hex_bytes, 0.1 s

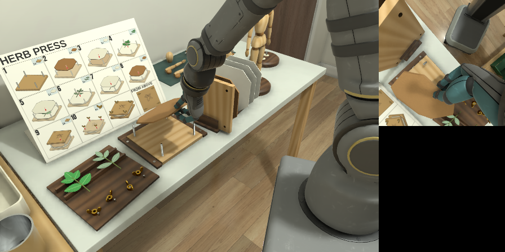R -38 447 649, -61 53 60, 38 85 -37, 0, tips 12 33 104, 18 44 106, 3 45 105. Base. Camera 586, -2 61 79, 100 2 0

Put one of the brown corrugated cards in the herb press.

7FF8448407FE80F835FFF800800800800800800800800800800800800
